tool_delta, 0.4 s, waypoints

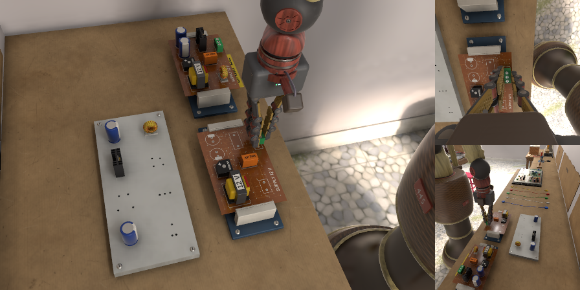R 119 602 483, 0 100 0, 96 0 26, 13. Camera 676, 5 80 60, 100 -7 0

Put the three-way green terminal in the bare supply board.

R498499507500500500495
